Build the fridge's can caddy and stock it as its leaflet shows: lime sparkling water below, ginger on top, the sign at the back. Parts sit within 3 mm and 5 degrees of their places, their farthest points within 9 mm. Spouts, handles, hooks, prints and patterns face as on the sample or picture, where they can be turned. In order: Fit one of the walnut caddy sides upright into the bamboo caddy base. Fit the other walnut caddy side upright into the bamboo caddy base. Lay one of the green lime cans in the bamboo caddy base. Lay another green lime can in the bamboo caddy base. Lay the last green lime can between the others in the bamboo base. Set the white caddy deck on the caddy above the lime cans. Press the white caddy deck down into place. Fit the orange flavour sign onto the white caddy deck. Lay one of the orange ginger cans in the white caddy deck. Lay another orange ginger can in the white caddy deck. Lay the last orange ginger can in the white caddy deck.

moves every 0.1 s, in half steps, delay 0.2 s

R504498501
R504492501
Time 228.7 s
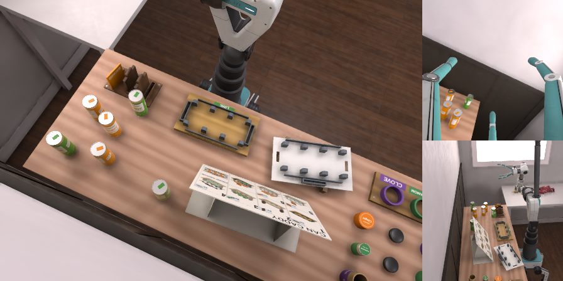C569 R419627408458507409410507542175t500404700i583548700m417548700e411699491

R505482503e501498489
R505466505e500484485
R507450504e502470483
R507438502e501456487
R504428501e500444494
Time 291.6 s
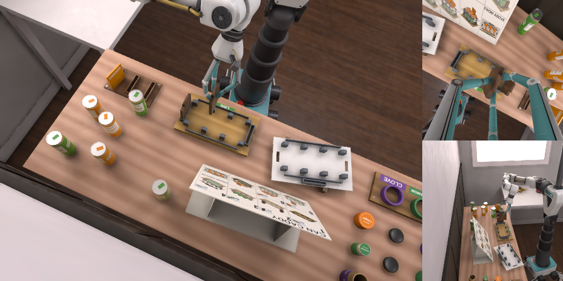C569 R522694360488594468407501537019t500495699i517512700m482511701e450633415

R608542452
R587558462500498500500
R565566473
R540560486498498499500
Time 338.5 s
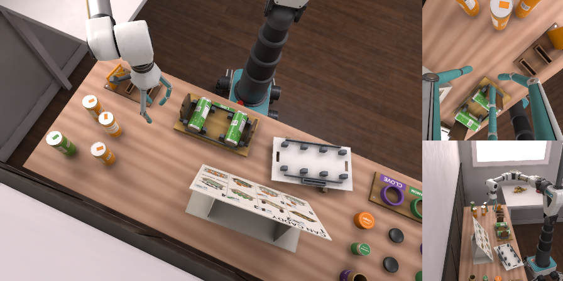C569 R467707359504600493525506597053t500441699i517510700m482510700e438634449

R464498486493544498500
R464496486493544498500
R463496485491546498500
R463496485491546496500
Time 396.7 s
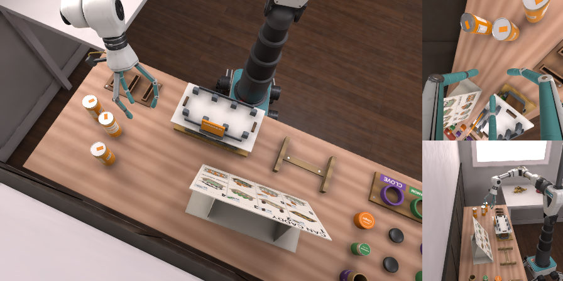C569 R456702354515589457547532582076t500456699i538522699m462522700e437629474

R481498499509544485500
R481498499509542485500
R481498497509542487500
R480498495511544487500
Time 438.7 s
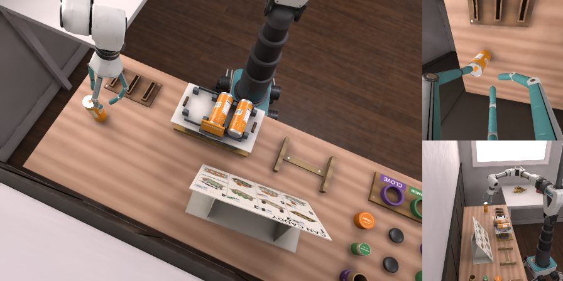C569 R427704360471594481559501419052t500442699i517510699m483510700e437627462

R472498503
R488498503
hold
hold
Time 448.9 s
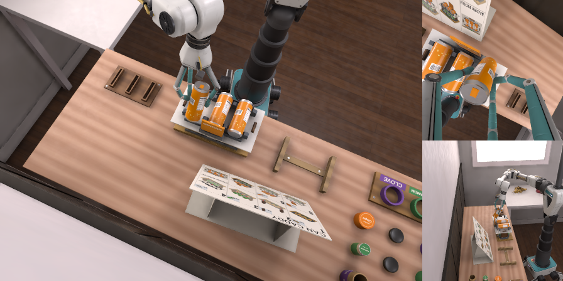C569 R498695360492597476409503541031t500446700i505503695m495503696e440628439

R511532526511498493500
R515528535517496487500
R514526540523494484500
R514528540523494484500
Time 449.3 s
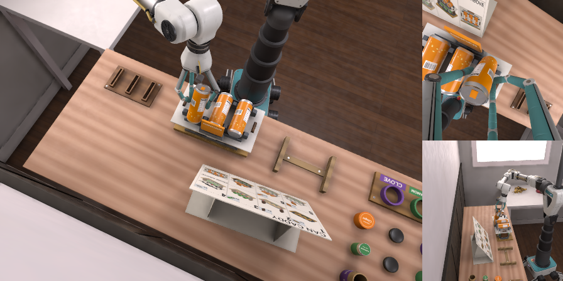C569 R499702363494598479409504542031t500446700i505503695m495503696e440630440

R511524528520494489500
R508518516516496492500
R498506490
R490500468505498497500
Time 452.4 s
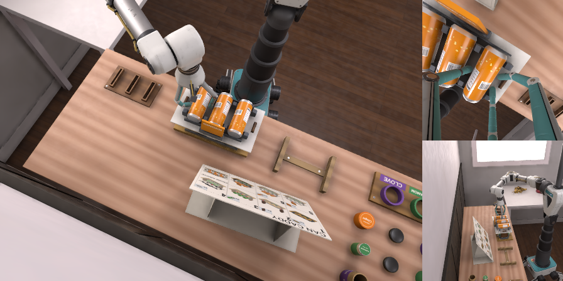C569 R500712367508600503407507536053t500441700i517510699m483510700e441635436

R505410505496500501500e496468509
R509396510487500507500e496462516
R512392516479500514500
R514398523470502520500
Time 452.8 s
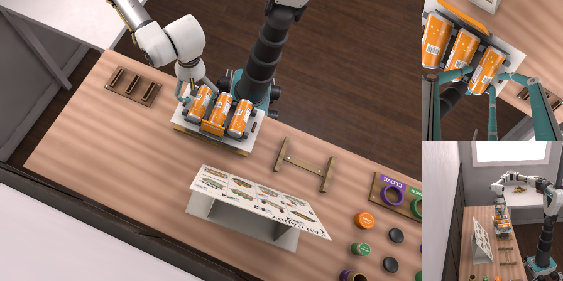C569 R500701367508600501407507536053t500441700i517510699m483510700e441630437

R515410525464502521500
R515424525464502521500
R514436521470502520500
R513452517477500514500
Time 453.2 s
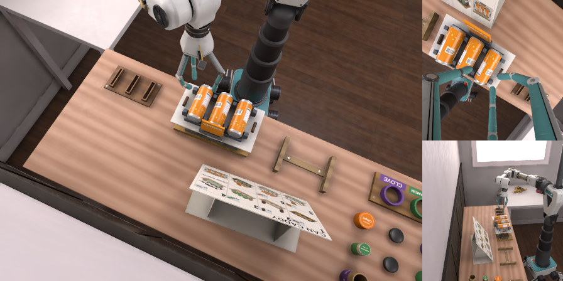C569 R502684370497598483407503536053t500441700i517510699m483510700e439624441

R509464512484500510500
R506480509491500506500
hold
R504496501
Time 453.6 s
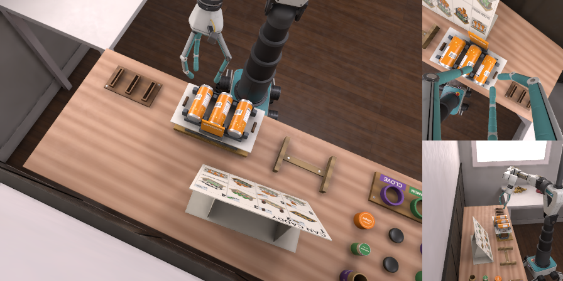C569 R502676372488594469407500536053t500441700i517510699m483510700e439622442

hold
hold
hold
hold
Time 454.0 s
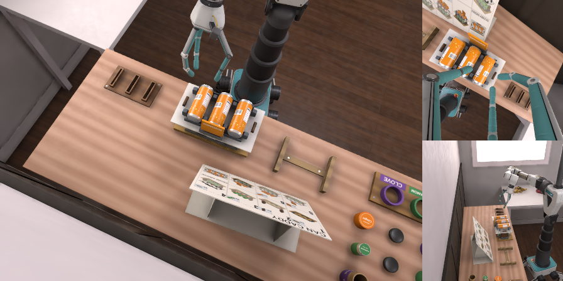C569 R503675372487594468407500537053t500441700i517510699m483510700e439622442

hold
hold
hold
hold
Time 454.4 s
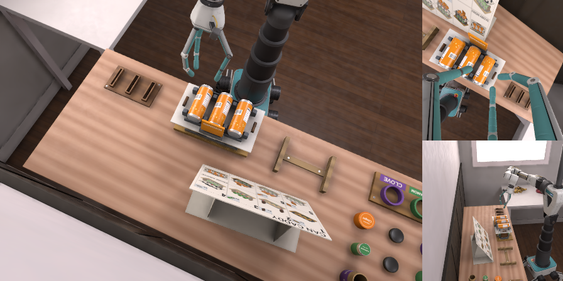C569 R503675372487594469407500537053t500441700i517510699m483510700e439622442

hold
hold
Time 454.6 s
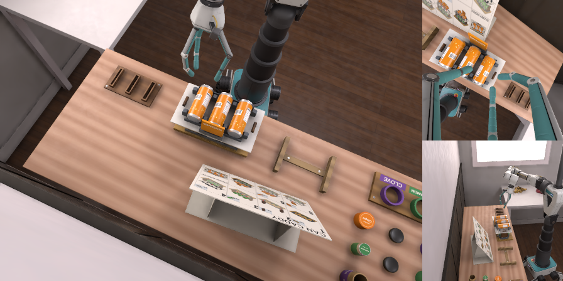C569 R503675372487594469407500537053t500441700i517510699m483510700e439622442

hold
hold
hold
hold
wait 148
done
